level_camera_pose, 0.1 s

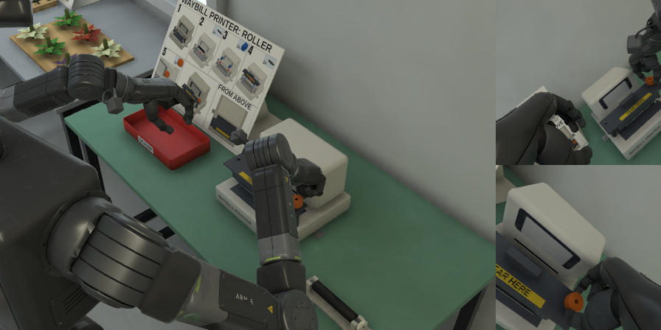R 99 927 934, 0 100 -1, 72 0 69, 11, tips 16 28 124, 16 66 125, 6 43 74, -10 40 65, -21 39 59. L -155 810 1049, 35 94 6, -84 34 -42, 28, tips 15 -25 124, 23 -68 125, 7 -68 125, -10 -40 66, -21 -39 60. Base. Camera 1052, 0 66 75, 100 1 0
R525732484500600499572500569011t500500500i500500500m500500500r500500500l500500500 L461703512535594506416534458028t500500500i500500500m500500500r500500500l500500500 B500500500

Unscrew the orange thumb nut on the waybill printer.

R525732483500600499526501597000t499520494i502483494m500500497r500500497l501501497 Ll500500499
